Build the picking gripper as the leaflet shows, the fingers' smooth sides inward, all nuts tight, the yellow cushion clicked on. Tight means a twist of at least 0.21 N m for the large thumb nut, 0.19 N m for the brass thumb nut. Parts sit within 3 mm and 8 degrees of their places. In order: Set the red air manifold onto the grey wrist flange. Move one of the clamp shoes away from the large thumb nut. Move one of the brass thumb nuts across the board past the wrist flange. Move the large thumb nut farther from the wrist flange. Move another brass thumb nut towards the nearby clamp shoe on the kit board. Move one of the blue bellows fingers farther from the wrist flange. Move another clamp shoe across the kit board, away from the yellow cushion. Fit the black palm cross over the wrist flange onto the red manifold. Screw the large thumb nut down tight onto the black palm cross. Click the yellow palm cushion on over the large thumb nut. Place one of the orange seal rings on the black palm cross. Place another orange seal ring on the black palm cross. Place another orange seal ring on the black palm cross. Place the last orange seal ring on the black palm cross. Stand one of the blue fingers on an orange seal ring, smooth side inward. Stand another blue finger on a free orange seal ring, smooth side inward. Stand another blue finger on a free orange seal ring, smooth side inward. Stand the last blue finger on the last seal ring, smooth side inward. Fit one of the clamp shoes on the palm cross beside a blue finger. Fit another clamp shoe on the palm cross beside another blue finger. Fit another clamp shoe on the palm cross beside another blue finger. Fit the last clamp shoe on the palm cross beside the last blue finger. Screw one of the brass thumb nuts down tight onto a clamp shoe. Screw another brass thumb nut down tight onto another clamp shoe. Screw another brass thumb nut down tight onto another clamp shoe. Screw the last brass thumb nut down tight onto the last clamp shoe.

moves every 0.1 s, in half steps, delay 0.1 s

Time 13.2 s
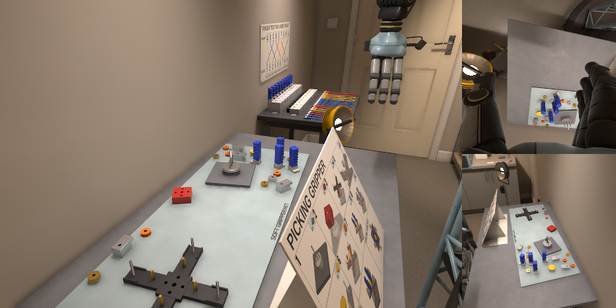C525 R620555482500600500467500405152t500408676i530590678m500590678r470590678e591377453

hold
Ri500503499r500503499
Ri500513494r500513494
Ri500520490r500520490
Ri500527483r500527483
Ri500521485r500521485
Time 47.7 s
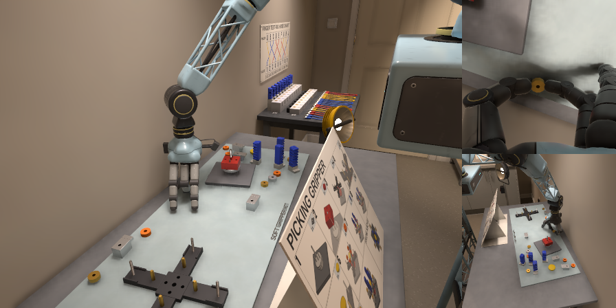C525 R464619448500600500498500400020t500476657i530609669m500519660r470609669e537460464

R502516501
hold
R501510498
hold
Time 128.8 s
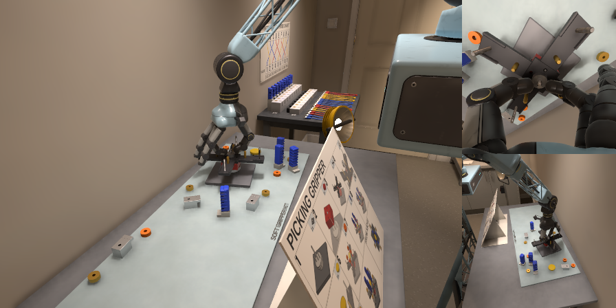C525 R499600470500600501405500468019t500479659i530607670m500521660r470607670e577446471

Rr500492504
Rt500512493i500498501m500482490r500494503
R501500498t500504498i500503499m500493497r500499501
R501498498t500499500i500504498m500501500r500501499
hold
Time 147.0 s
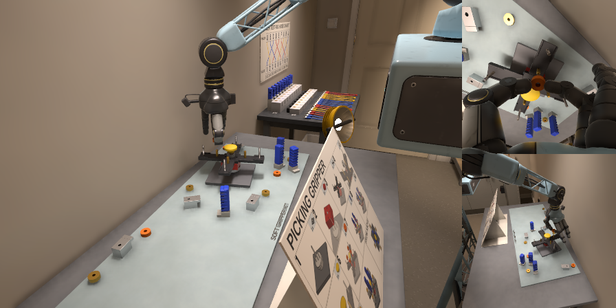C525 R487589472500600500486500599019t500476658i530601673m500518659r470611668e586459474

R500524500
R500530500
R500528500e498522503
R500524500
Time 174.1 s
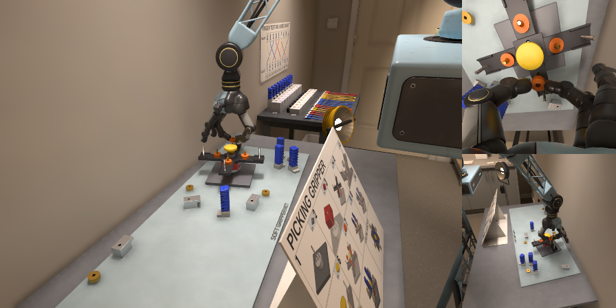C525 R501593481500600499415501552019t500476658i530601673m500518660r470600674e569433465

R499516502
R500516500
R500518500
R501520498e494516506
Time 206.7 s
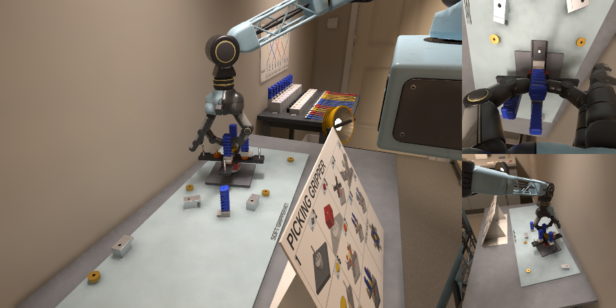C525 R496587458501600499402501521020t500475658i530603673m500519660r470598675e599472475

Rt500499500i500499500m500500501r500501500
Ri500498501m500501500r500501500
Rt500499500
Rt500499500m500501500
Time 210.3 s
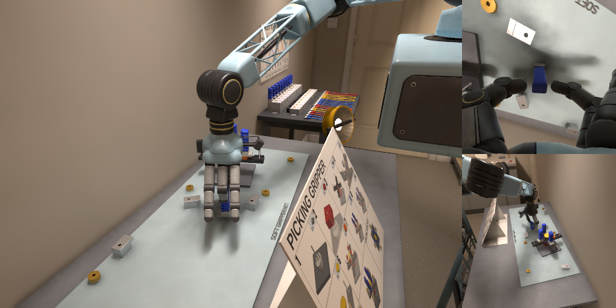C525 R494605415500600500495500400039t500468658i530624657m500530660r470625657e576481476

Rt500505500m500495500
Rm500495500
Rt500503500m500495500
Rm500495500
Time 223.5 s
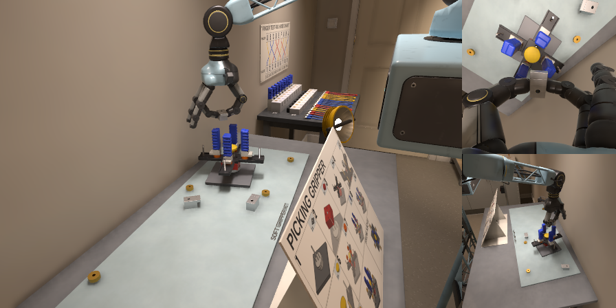C525 R494569476500600500402500478021t500475657i530599675m500519660r470599675e601461474

R545510576501558498500e535504495
R525520559500542500500
R506532545500528500500
R495546525500514500500
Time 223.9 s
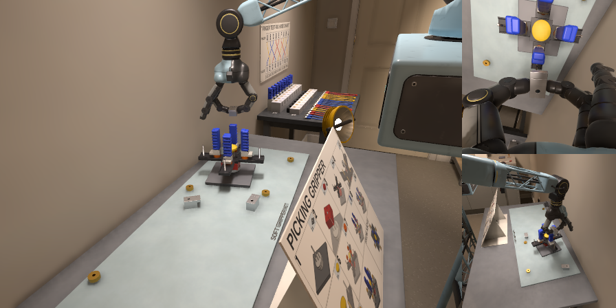C525 R502572490500600499401500515021t500475657i530599675m500519660r470599675e608462473

R495556509e487534506
R501556498e497538505
R501548498e495532504
R500530500
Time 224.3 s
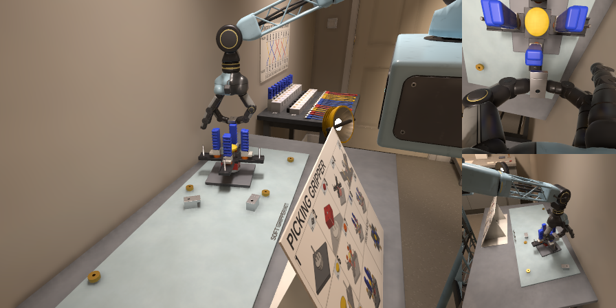C525 R501582493500600499402500519021t500475657i530599675m500519660r470599675e605468474

hold
R501500498
hold
hold
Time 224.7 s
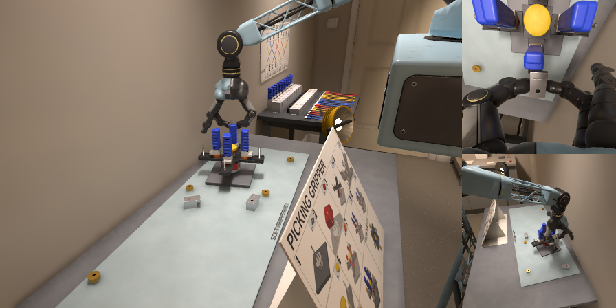C525 R501585493500600499402500519021t500475657i530599675m500519660r470599675e605470474

R498498499
hold
R498496499
hold
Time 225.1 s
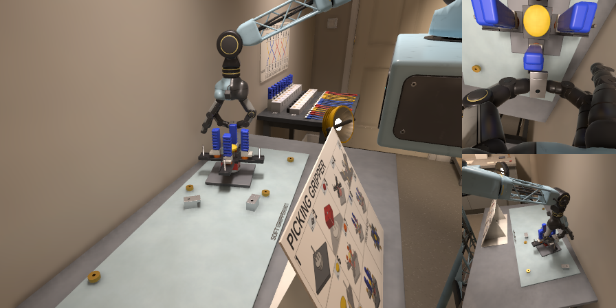C525 R501585492500600499402500519021t500475657i530599675m500519660r470599675e605470474

hold
hold
R504508498
R508514495497500501500
R510520492
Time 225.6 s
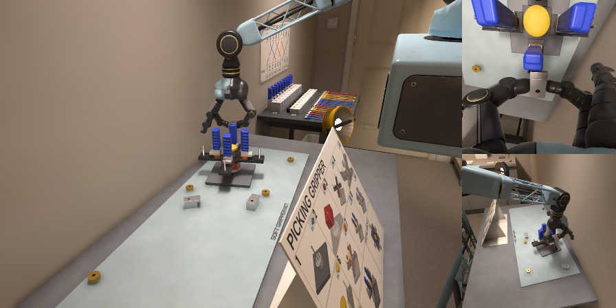C525 R501585492500600499402500519021t500475657i530599675m500519660r470599675e605470474

R509518493497500501500
R506514494e504516500
R504508498
R503510499
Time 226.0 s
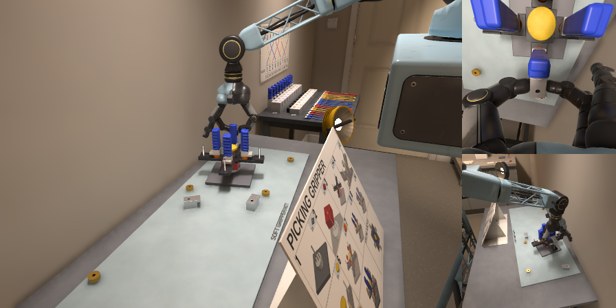C525 R503589491500600498402500519021t500475657i530599675m500519660r470599675e606473474

R500512500
R500514500
R500512500
R500510500
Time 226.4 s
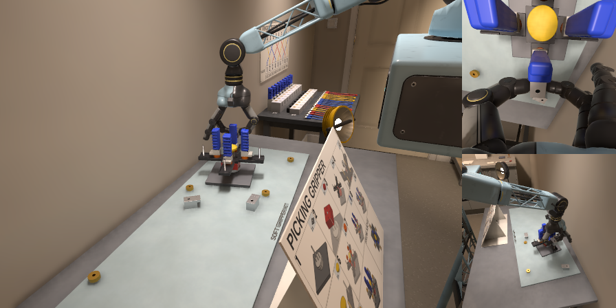C525 R503592491500600498402500519021t500475657i530599675m500519660r470599675e606474474

R500508500
R500508500
R500510500
R500518500
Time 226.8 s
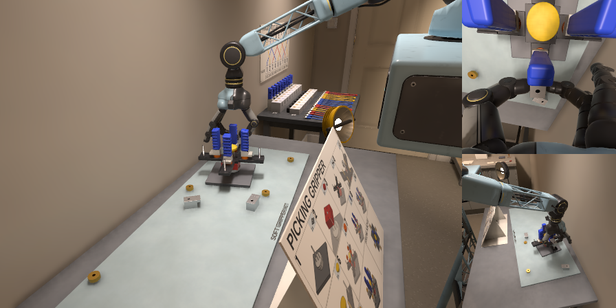C525 R503594491500600498402500519021t500475657i530599675m500519660r470599675e606475475

R500524500e495520501
R500526500e498522503
R500524500e495520501
R500518500e497512501
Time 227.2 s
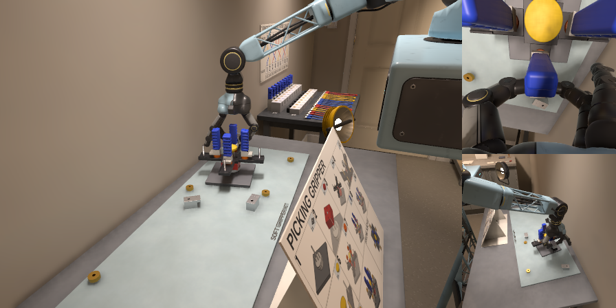C525 R503598491500600497402500519021t500475657i530599675m500519660r470599675e605479475

R500516500
R500508500
hold
hold
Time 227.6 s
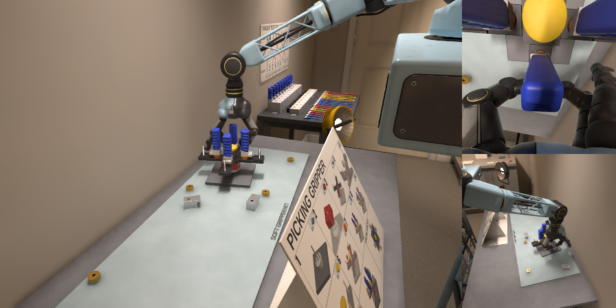C525 R503601491500600498402500519021t500475657i530599675m500519659r470599675e604481475

Rt500503499i500499500m500494497r500499500
Rt500501500m500498499
Rt500499500i500501500m500501500r500501500
Ri500501500r500501500
R500498500t500499500
R500494500t500499500m500501500
R500478500t500497500m500503500
R500462500500502500500t500492500i500508495m500509500r500508495
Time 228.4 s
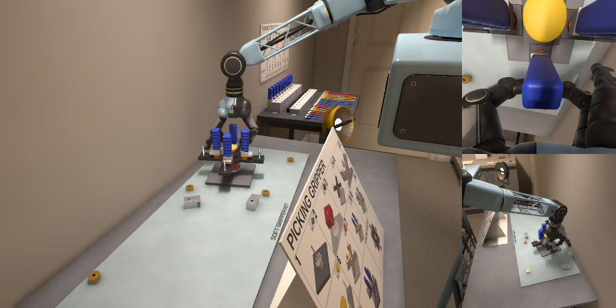C525 R503600491500600498402500519025t500473657i530599675m500522660r470599675e605480475

R503458502500512500500t500493500i500514491m500508500r500514491e508476498
R509464508498524499500t500497500i500519487m500505500r500519487e511482497
R513470517498544499500i500516489r500516489e514484497
R516474528500562500500i500512491r500512491e518486497
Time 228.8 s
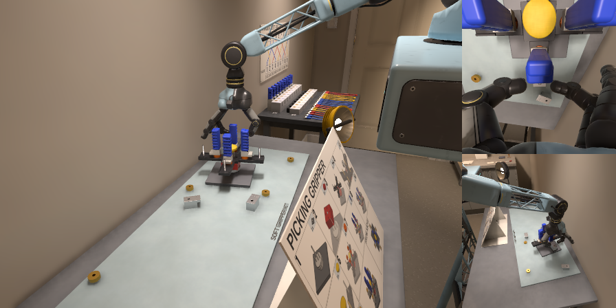C525 R504593492500600497405501531039t500467657i530615665m500529660r470615665e606475474

R516482535500578500500t500501501r500506495e513492498
R515488541498586499500i500503497r500503497e505490499
R508496545499592497500e496496500
R503500550501592498500i500503497r500504496e493500500
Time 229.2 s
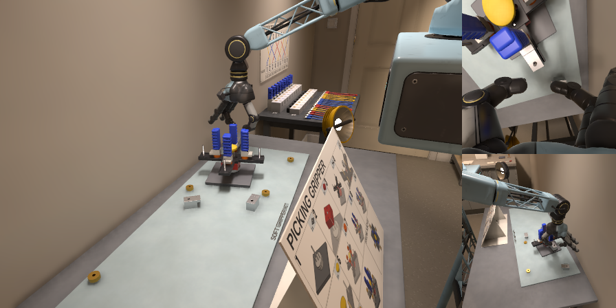C525 R507589500499600498436501577038t500468658i530622660m500529660r470622660e609473474

R498506550500592500500i500504496e486508503
R498514550500592500500e484512504
R498524550501594498500e479514504
R498532550501592498500i500505496r500503497e476522505
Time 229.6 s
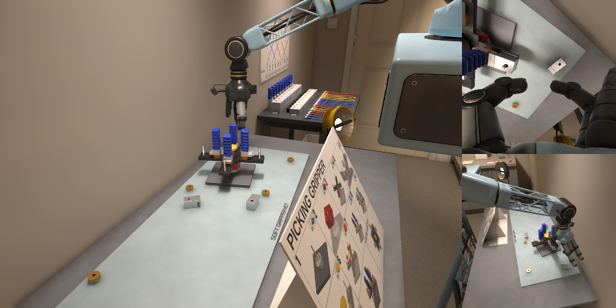C525 R507591510499600498498502600038t500468658i530622660m500529660r470621660e606474474

R497540547503582499500e476528505
R497550540502572501500i500503497
R496556530502554501500
R492556521502536501500i500499500r500503497
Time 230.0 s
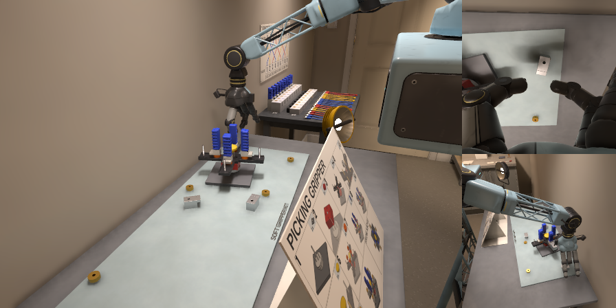C525 R506600520499600499552501585038t500468658i530625656m500529660r470621661e601480475

R493548512503516499500e481530500
R497538505e491528499
R500522500i500501500r500503497
Ri500500501
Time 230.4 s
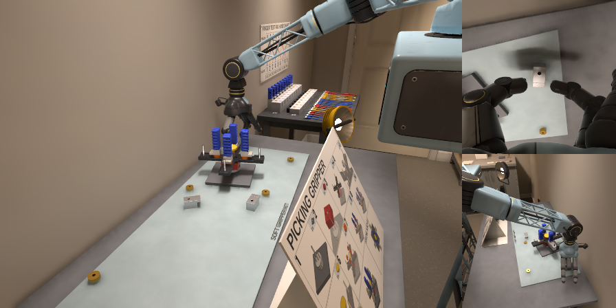C525 R505609522499600500561500579038t500468658i530624657m500529660r470619662e597486476

R499500497500500500500i500500501r500503497
Rr500503497
R500500500r500503497
R500502500i500501499
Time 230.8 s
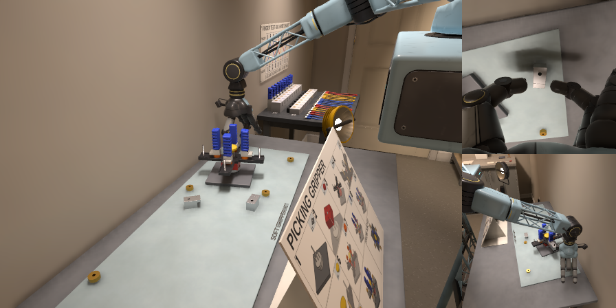C525 R505610522499600500561500579038t500468658i530624658m500529660r470617664e597487475

R500518500
R500536500
R499548502r500506495
R501546503501498498500t500502500m500499500r500509492e490530497
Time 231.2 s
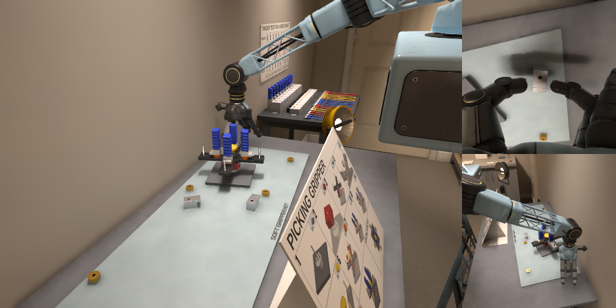C525 R505615522499600500561501579038t500468658i530623658m500529660r470616665e596489475

R502528501t500505500m500495500
hold
Rt500504500m500495500
Rt500503500m500495500
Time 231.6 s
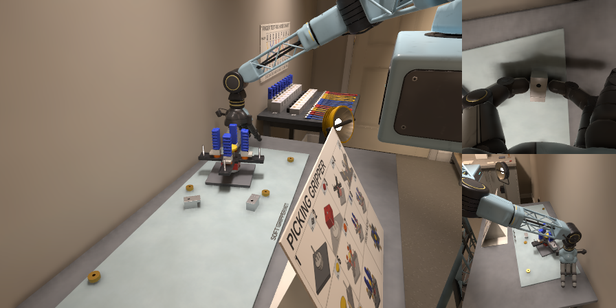C525 R506620522500600500561500580029t500472658i530623658m500525660r470620661e594493475

Rt500503500m500495500
R500500500t500503499m500495500
Rt500500499m500501500
Rt500500499i500501499m500498499r500504496
Rt500502498i500498502m500495497r500501499
R498496499t500504498i500493505m500492496r500497503
